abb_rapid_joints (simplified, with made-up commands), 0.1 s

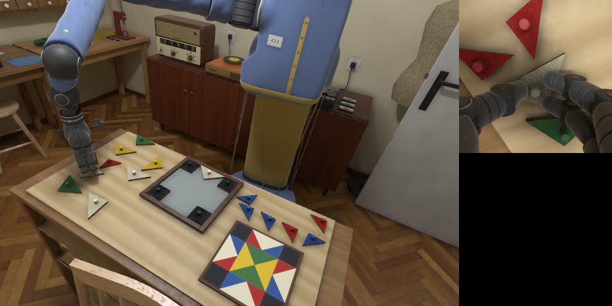R joints 105 50 -126 87 -67 10 70, 817 -494 48, 0 0 -100, 56 83 0, 16, tips 0 -20 177, 15 18 178, -15 19 178. Torso joints 687. Base. Camera 1279 177 663, -76 -25 -60, -38 92 9
MoveAbsJ [105.0,50.2,-125.6,86.7,-66.7,10.3,69.5], v10, fine, tool0;
g_MoveTo 16.5;
Set_thumb [0.0,-20.2,176.8];
Set_index [15.2,18.4,178.2];
Set_middle [-15.2,19.0,178.5];
Set_torso [687.0];
Set_base [0.0,0.0,0.0];

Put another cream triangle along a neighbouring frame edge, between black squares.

MoveAbsJ [105.0,50.0,-126.4,86.7,-65.7,10.4,69.7], v50, fine, tool0;
g_MoveTo 6.5;
Set_thumb [0.0,-15.2,176.8];
Set_index [15.2,13.4,178.2];
Set_middle [-15.2,13.0,178.5];
Set_torso [684.7];
